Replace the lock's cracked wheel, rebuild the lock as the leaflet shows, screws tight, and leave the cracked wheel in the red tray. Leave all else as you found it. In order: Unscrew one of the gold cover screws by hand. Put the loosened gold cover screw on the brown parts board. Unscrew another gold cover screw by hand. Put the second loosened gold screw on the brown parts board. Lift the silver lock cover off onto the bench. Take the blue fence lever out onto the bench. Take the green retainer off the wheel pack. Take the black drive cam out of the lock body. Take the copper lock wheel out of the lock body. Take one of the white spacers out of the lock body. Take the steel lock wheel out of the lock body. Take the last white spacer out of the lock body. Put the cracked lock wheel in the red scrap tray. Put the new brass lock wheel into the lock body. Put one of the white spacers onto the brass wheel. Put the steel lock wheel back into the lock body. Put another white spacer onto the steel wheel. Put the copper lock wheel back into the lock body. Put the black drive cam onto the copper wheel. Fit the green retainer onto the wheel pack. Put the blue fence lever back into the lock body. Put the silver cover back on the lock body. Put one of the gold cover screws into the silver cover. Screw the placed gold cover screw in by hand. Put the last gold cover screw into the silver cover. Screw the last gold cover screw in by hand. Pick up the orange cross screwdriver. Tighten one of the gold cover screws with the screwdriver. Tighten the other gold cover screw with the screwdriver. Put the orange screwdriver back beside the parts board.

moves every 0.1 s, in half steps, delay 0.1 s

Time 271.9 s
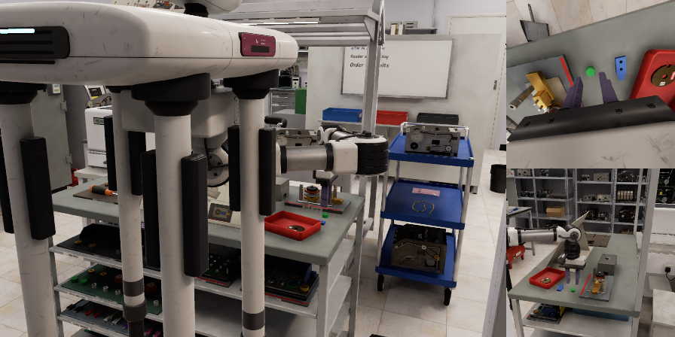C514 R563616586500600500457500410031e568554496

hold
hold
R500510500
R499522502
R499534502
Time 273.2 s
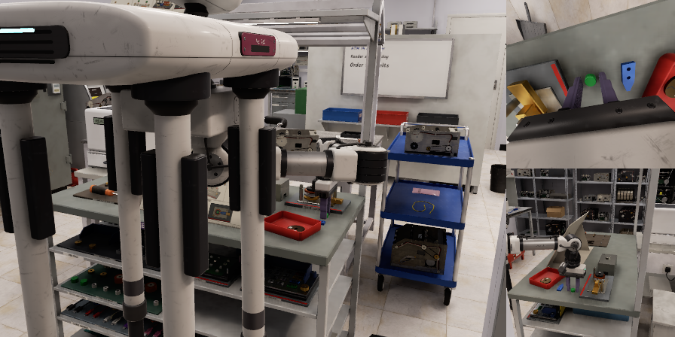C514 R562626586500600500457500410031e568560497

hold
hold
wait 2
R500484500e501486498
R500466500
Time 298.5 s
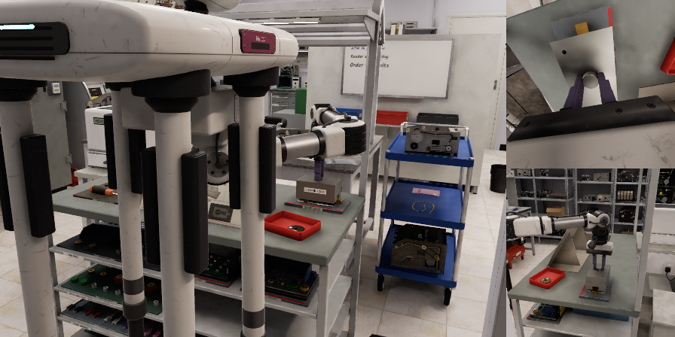C514 R561603616500600500457500410027e563549527

hold
R500500500
R500502500
R501506498
R501506498
R500506500
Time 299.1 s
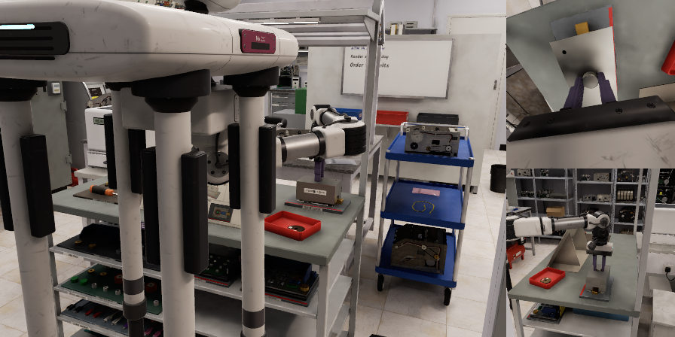C514 R561604616500600500457500410027e563549527

R498506499
R498508499
R500506500
R500504500
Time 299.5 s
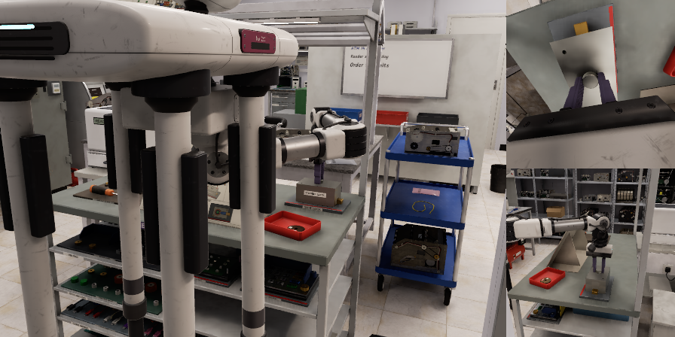C514 R561606616500600500457500410027e563550527

hold
hold
R500498500
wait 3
R500502500500500500515
hold
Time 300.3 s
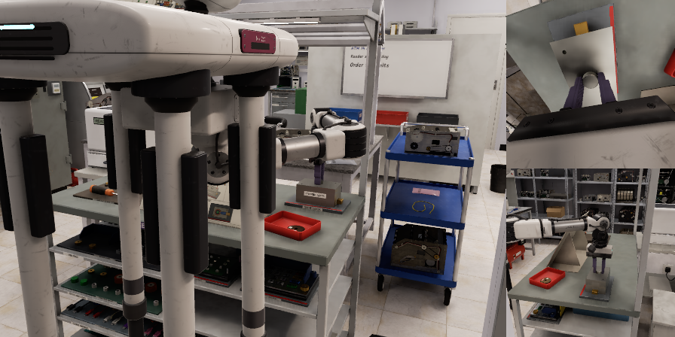C514 R561606616500600500457500410027e563551527

hold
hold
hold
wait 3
R500494500
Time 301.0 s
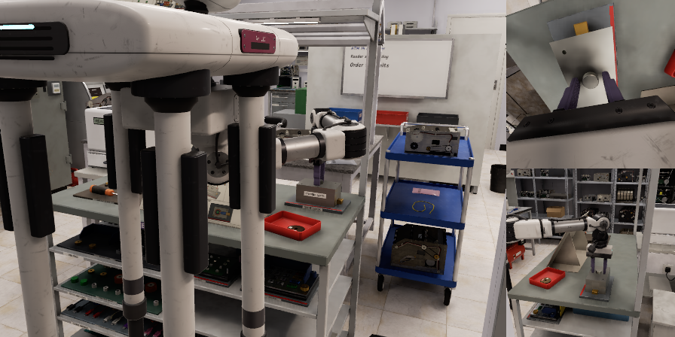C514 R561607616500600500457500410042e563551527

R500486500
R500474500
R500464500500498500480
R500452504500490500500
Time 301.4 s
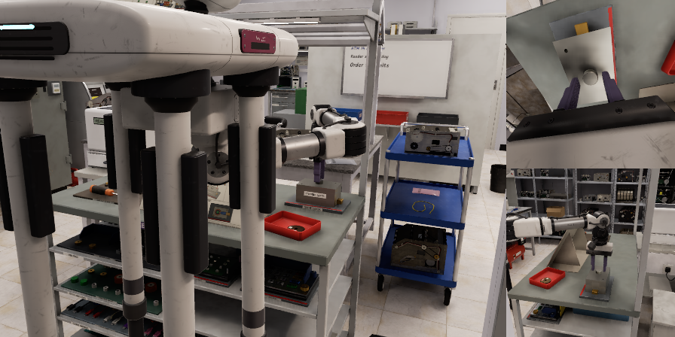C514 R561603616500600500457500410042e563550527

R500444511500478500500
R498438519500458500500e487466523
R497436525500438500500e484468530
R497438531500424500500e480470535
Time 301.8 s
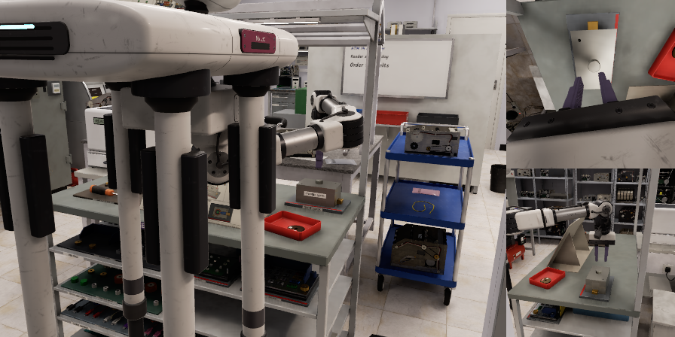C514 R561590619500600500480500402023e561544529

R497442536500418500500
R498450534498420499500
R498458530500430500500
R499470522500450500500
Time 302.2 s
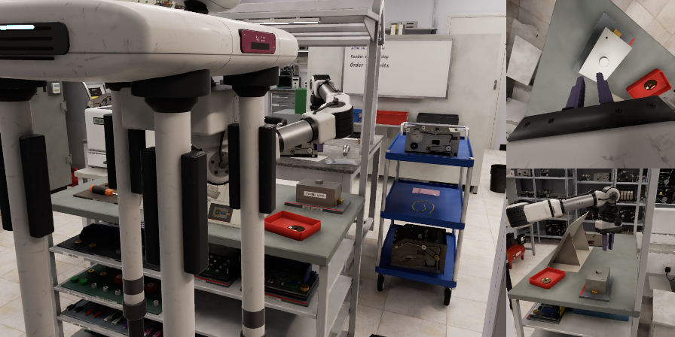C514 R561578626500600500538500408022e557539538

R499482513500468500500
R499492506500484500500
hold
hold
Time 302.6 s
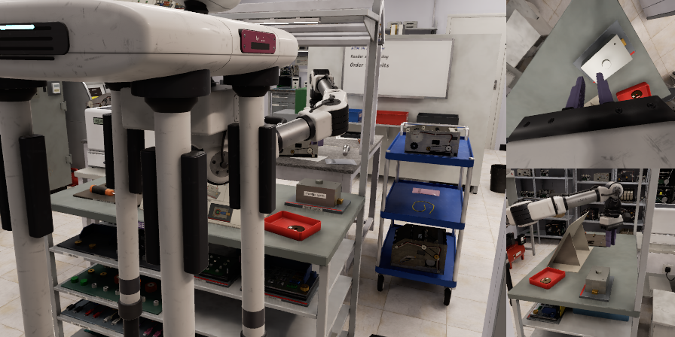C514 R560574629500600500557500418022e554538542

hold
B498505500
B496513500
B493522500
B490529500
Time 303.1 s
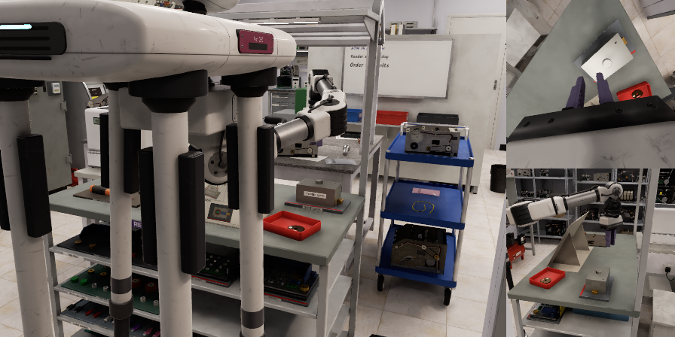C514 R559575629499600500556500417022e552538542

B489534500
B489535500
B489534500
B489531500
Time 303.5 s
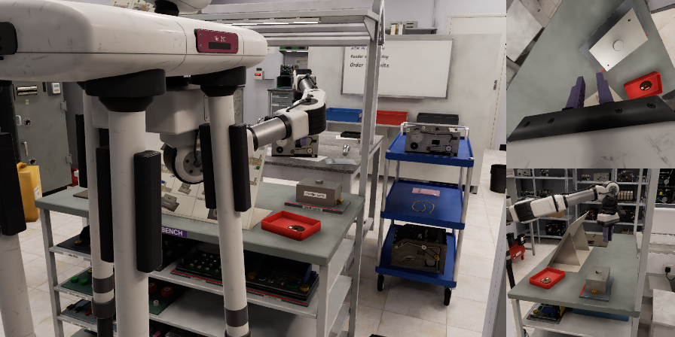C514 R543574631500600500556500417022e537538544

B491525500
B494517500
B498508500
hold
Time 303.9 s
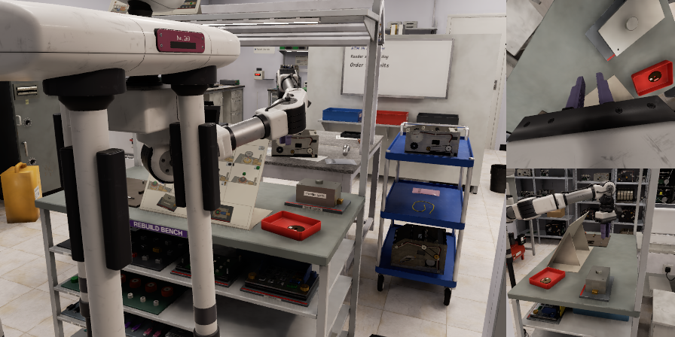C514 R531574632500600500556500417022e525538545

hold
hold
hold
hold
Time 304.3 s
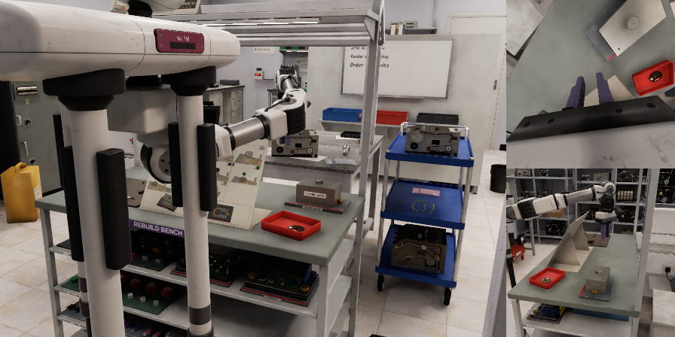C514 R531574632500600500556500417022e525538545

hold
hold
R497500501500498500500
R488500508500492500500
R477500518500482500500
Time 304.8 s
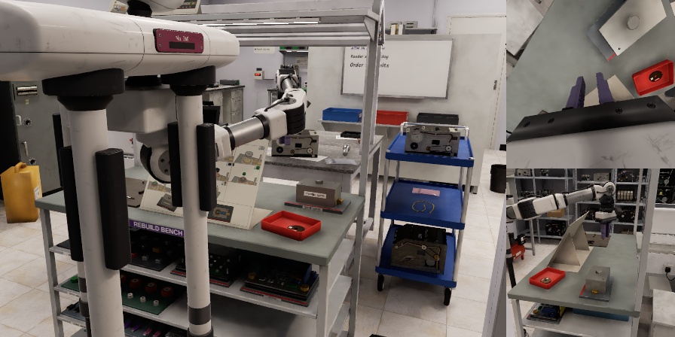C514 R531574632500600500557500418022e525538545

R454500538500466500500
R436500559500450500500
R420500580500438500500e439496578
R410500593500432500500e418492590
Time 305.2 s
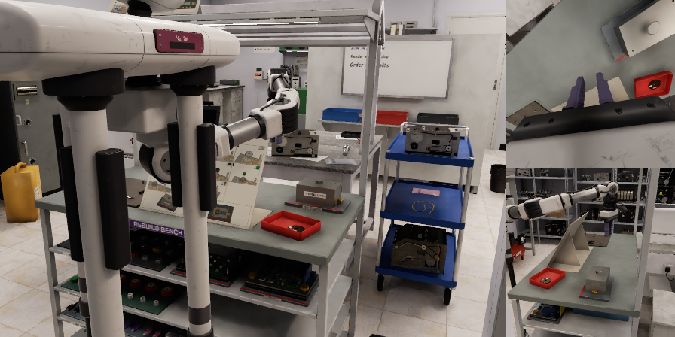C514 R522574640500600500575500434022e519538553

R399498593501428498500e405494593
R394500584501428498500e399498582
R387500565500428500500e408500564
R377498548500428500500e422500546
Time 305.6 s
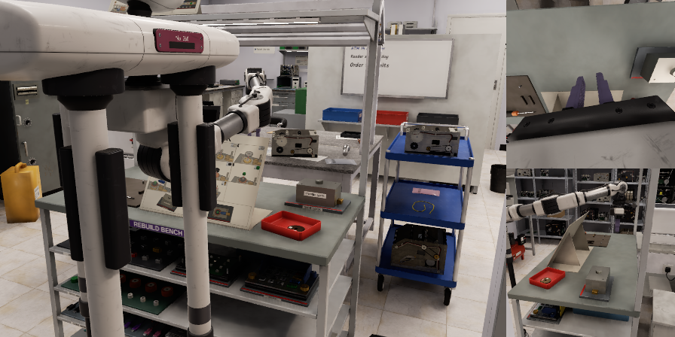C514 R501575660500600500598500482022e499537573

R372498535503428499500e436498535
R370500525503428499500e441496528
R372500517500428500500
R370500511500428500500
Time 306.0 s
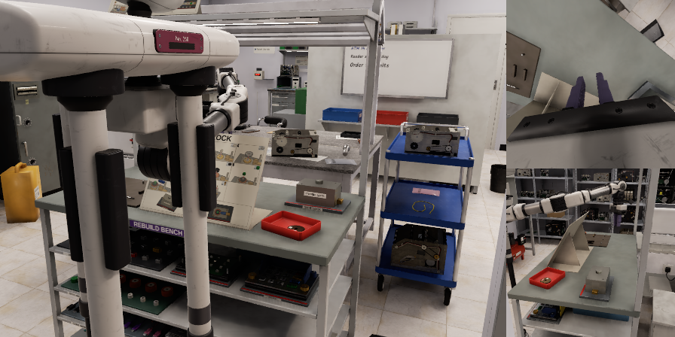C514 R473574668500600500593500536022e484537581

R368502506500428500500
R370500501500430500500
R371498494500430500500e436498515
R369500489500428500500e432494513
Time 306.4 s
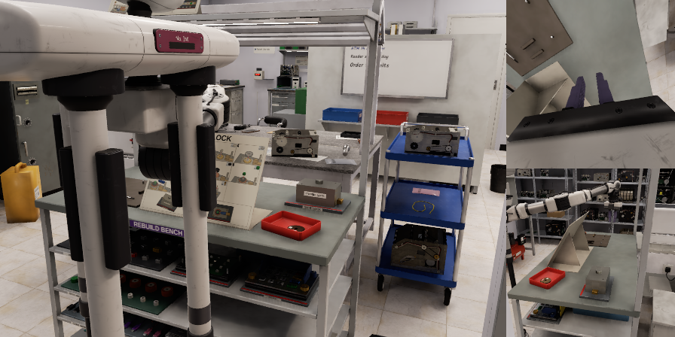C514 R444575670500600500561500580022e469538586

R369500485500428500500e432496509
R371502479500430500500e430498510
R372508477500428500500
R370522476500428500500
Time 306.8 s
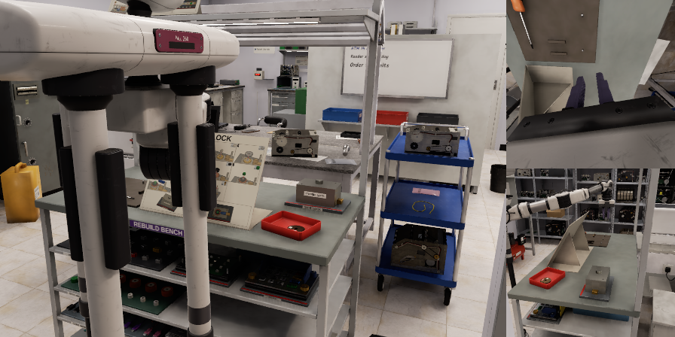C514 R416575667500600500510500599022e454537589

R369556480500428500500
R369588480499430502500
R378616478500436500500
R394628476500444500500e437556494
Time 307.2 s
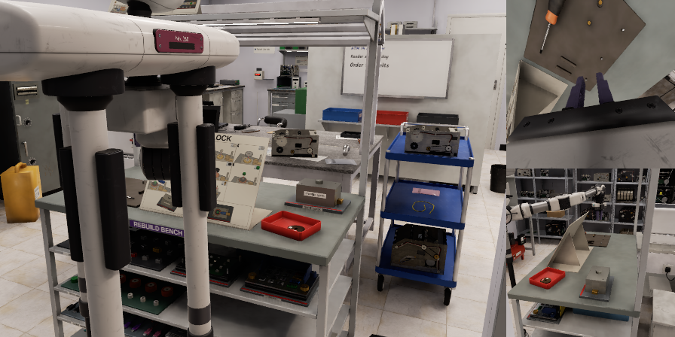C514 R387586662500600500457500590022e436543589

R426622480500460500500
R456600487500476500500
R481566494501488503500
R496534500
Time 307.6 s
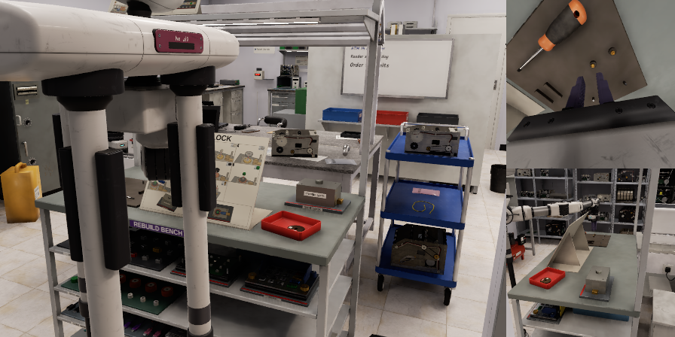C514 R369612658501600499430501572022e425556588

R502512501
R500504500
hold
hold
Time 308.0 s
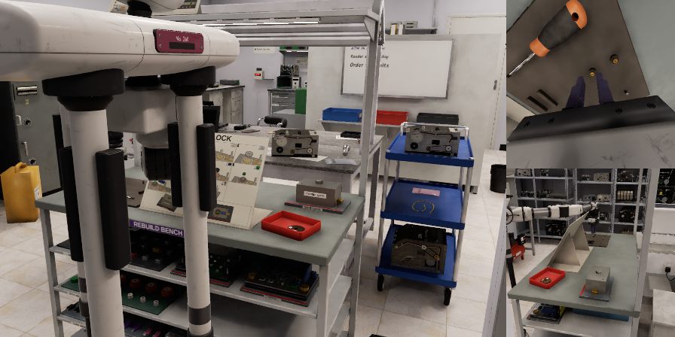C514 R369617658500600500429500571022e426558588

hold
R499510502
R498520504
R498524504
R499520502
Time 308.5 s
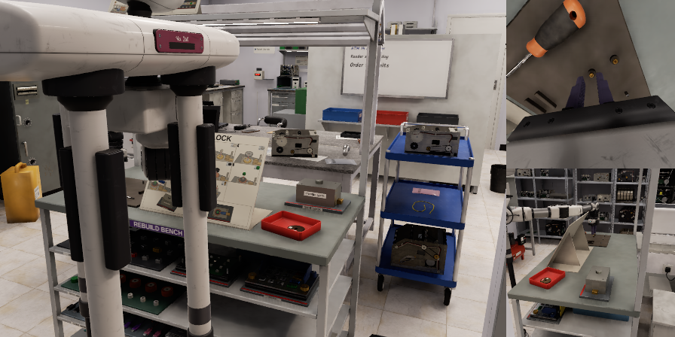C514 R369619659499600500429499571022e425559588

R500514500
R500506500501500498478
hold
R498500499
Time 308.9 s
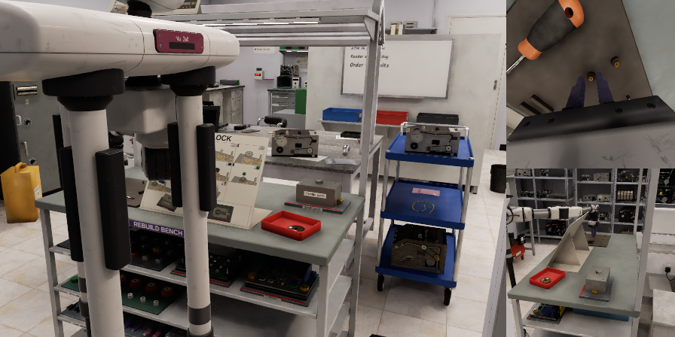C514 R369622659500600500429500571022e424561588

hold
hold
R500500500
hold
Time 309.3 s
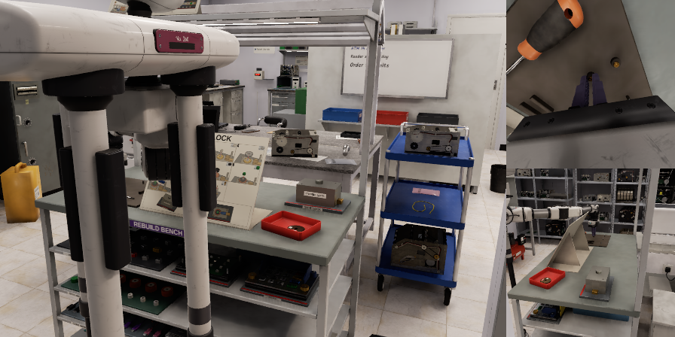C514 R368622659500600500429500571008e424561588

hold
R500492500
R500484500
R500470500
R502456501
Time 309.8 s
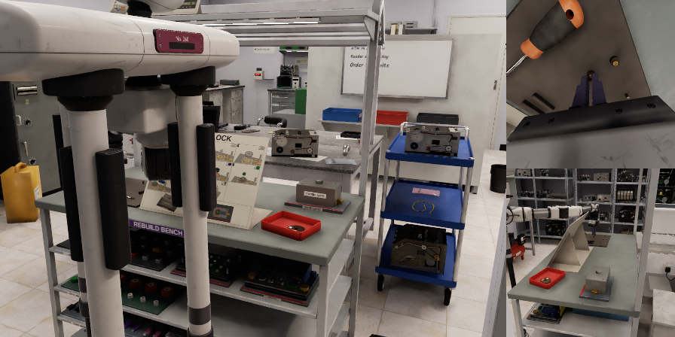C514 R368619659500600500429500571008e424560588

R515442507
R533432515
R564424524e539456507
R593416531498502499500
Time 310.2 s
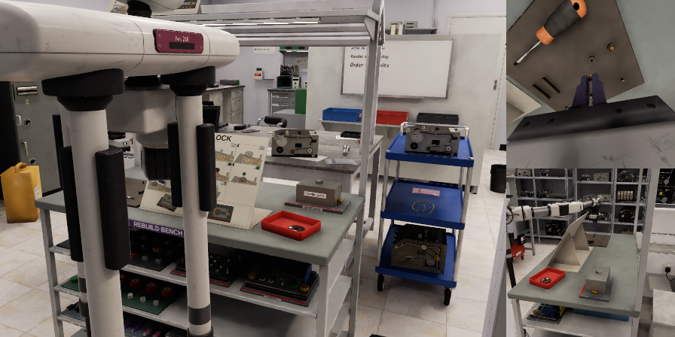C514 R373606661500600500429500571008e426554588

R617414533
R629416530
R635422522500502500500
R636428515e589460497
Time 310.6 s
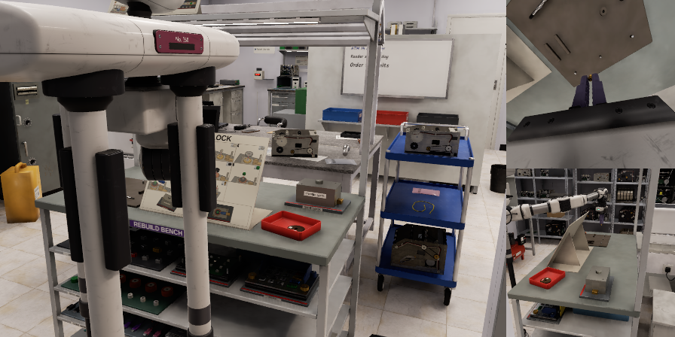C514 R400587667500600500430500571008e440545590

R636438511
R635450508498502499500
R633468507
R633480507500502500500
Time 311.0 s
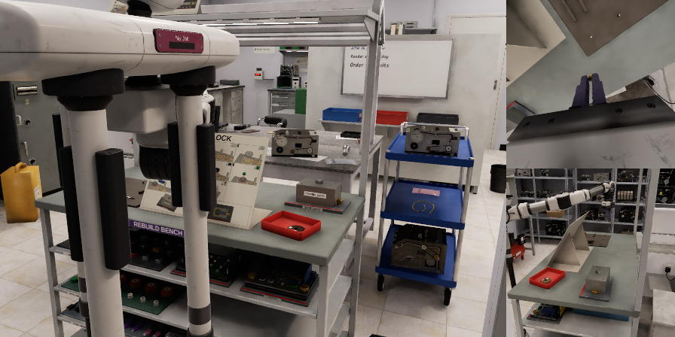C514 R429575669500600500431500572008e459538588

R633490503e574492481
R632498500e568492480
R631500496500502500500
R632500489
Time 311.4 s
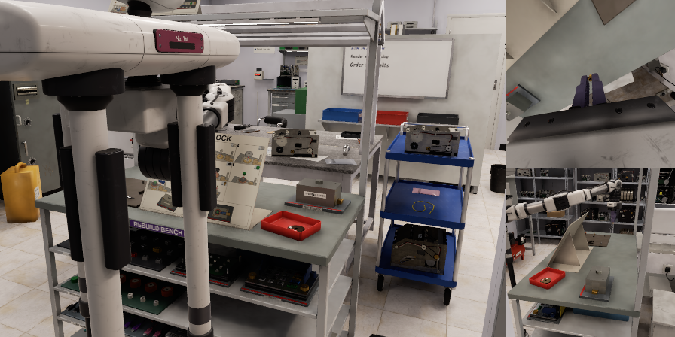C514 R458573669500600500432500573008e475536585

R633500483498502499500
R630500480
R628500474e560498465
R629500468501502498500e563494463
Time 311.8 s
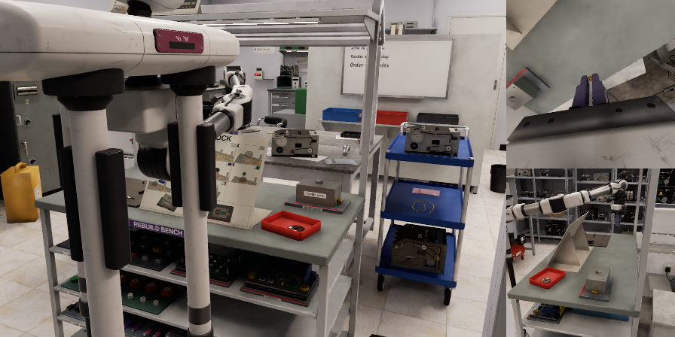C514 R487573665500600500432500574008e488537579

R627500461e562496460
R624500455500502500500e558500460
R622500450e557502458
R621500447e552502458
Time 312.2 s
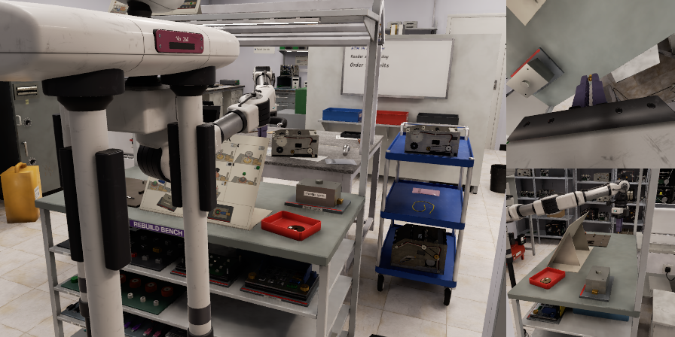C514 R515573656500600500433500575008e502537571

R619504442500502500500e551502455
R617510436e551504455
R616522434498502499500e547514449
R614536433e545518450
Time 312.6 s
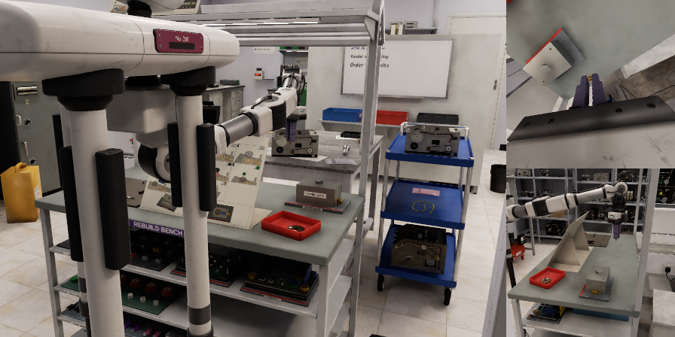C514 R541575642500600500434500575008e513538560

R611554429500502500500e548526447
R610564427e545532444
R601568427e540532446
R584566435
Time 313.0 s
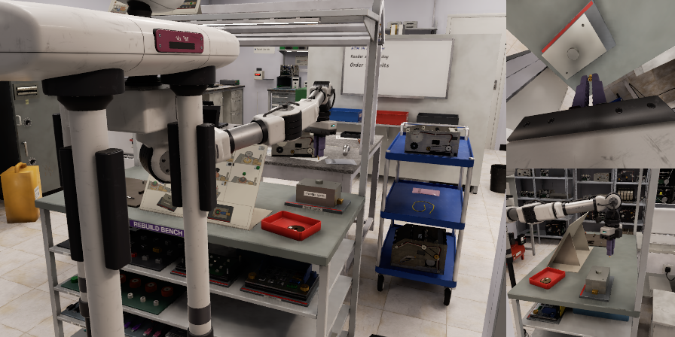C514 R565587626500600500435500576008e523543549

R558556454
R535544472
R517528488
R506512496
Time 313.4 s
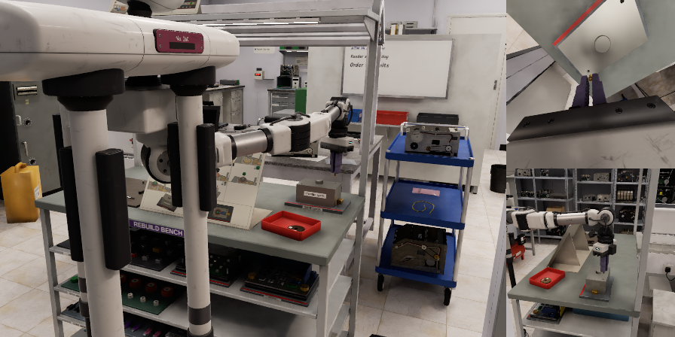C514 R576598617500600500435500576008e528549542

R500504500
R500502500500502500500
hold
hold
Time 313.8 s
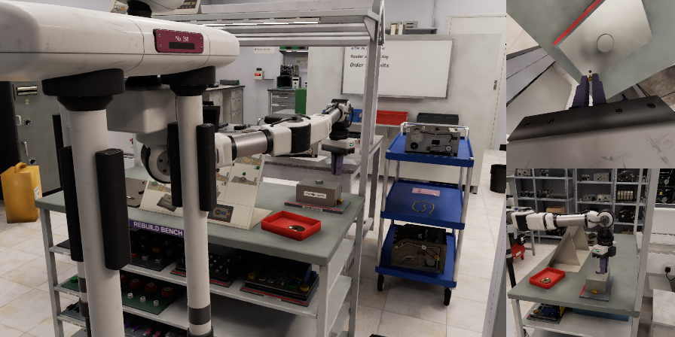C514 R577599617500600500436500577008e529550541

hold
R498502499500494500500
R500506500500486500500
R501508498500482500500
R501510498500480500500
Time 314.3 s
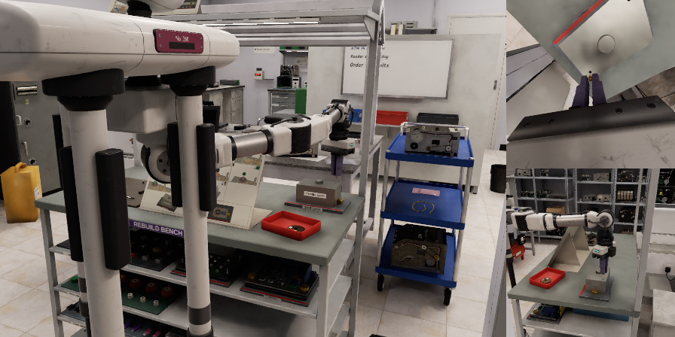C514 R577600617500600500432500573008e529551541

R501510498500484500500
R500510500
R500510500
R500510500
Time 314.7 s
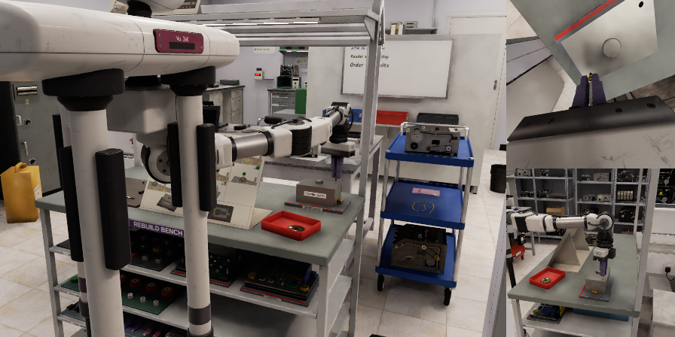C514 R577602617500600500424500565008e529552540

R500508500
R500508500
R500510500
R500512500
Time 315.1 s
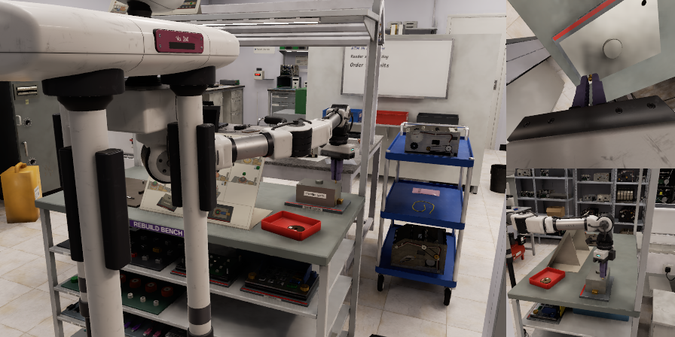C514 R577604617500600500425500566008e529553540

R500510500
R500510500
hold
R500500500
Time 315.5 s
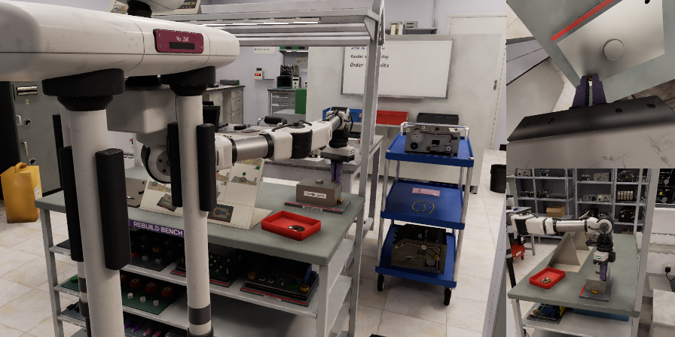C514 R577606617500600500425500566007e530554540

hold
hold
hold
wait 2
R501500498500508500500
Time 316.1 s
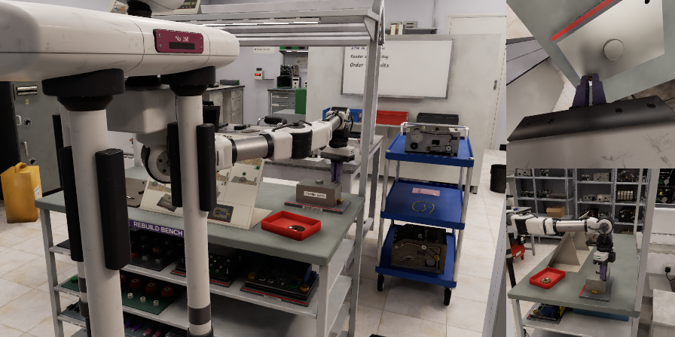C514 R577606617500600500425500566007e530554540

R501500498500548500500
R501502498500592500500
R500502500500612500500e499500506
R500502500500616500500
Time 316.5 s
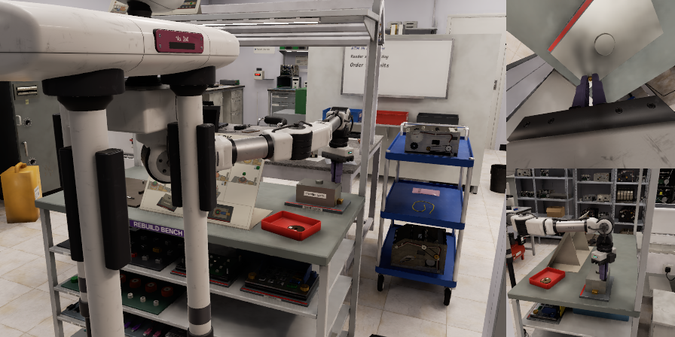C514 R577606617500600500452500588007e530555540

R500502500500618500500
R502502501500618500500e498502504
R502502501501616498500
R502502501501616498500
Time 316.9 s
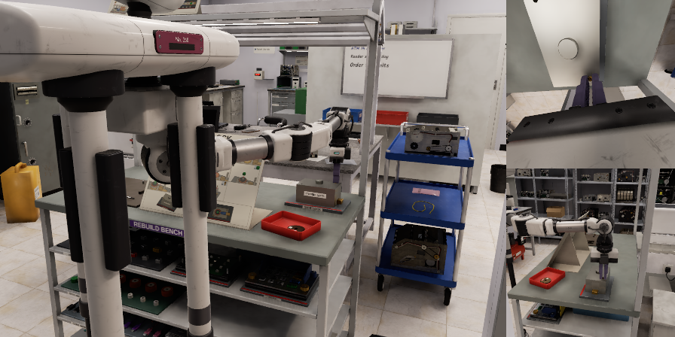C514 R577606616500600500538500592007e529555540

R501500503500618500500
R501500503501618498500
R501500503501616498500
R503500503503616499500
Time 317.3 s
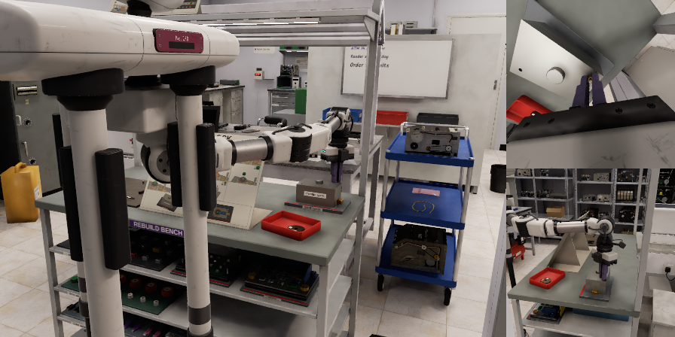C514 R577606616500600499596500529007e529557541

R503500503503618499500
R503500503502618496500
R503500503502616496500
R504500502503616497500
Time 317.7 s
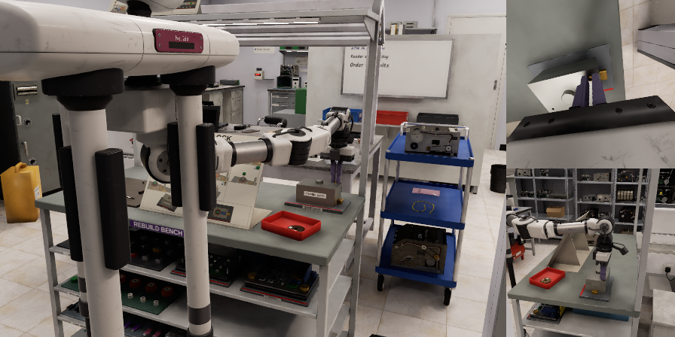C514 R576606616499600499583500444007e529559542

R504500502503618499500
R504500502501618498500
R504500502501618498500
R502500501501618498500e507466490
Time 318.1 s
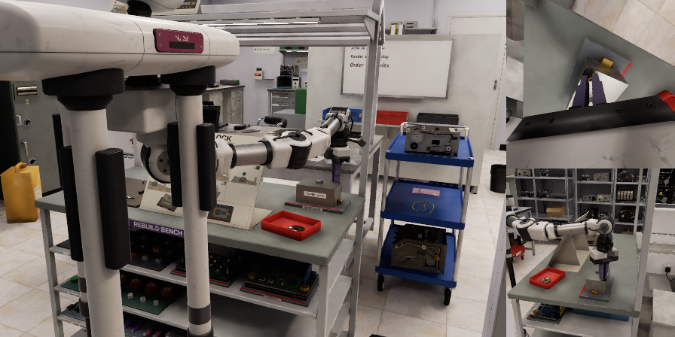C514 R576606616500600500509500400008e529561542

R502500501501616498500
R504500502501616498500e503486497
R502500501501618498500
R502500501501618498500
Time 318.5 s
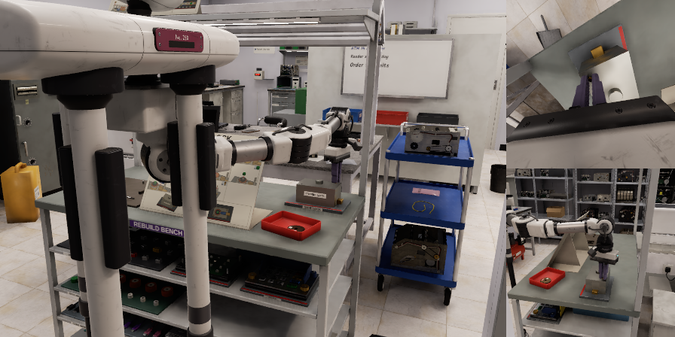C514 R576606616499600499429499430007e529557541

R502500501501616498500e503500499
R504500502501608498510
R504500502501568498509
R504500502501516498500
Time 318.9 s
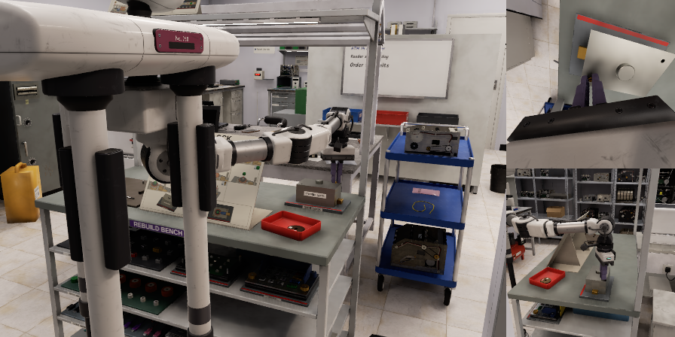C514 R576606616499600499400499508007e529557541

R504500502501454498500
R500500500500406500500
R498500499500388500500e504494495
R500502500500384500500
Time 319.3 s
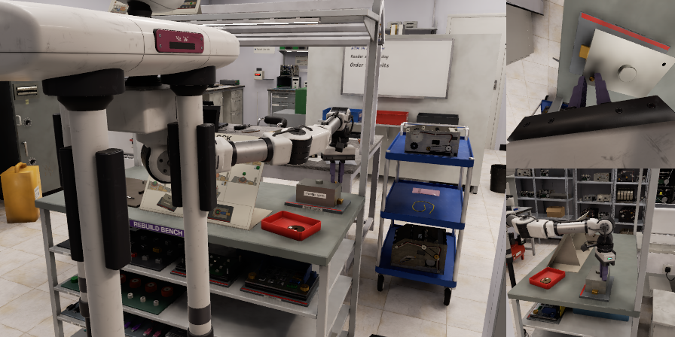C514 R577606617500600500402500483016e529558541

R500500500500382500500
R500500500499382502500e500496500
R500500500499384502500
R500500500500384500500
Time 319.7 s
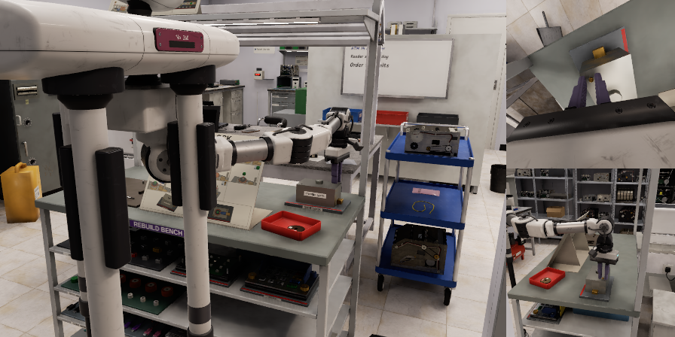C514 R577606616500600500451500413016e529557541

R499500502500384500500
R500500500498384499500
R500500500498382499500
R500500500499382502500
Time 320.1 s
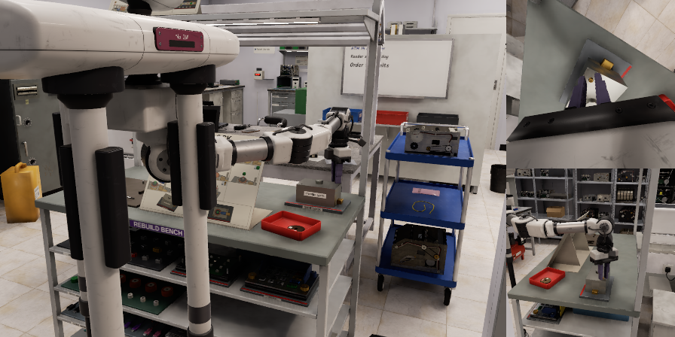C514 R577606617500600500536500407016e529557541

R500500500499384502500
R500502500500384500500
R500500500498384499500
R500500500498384499500
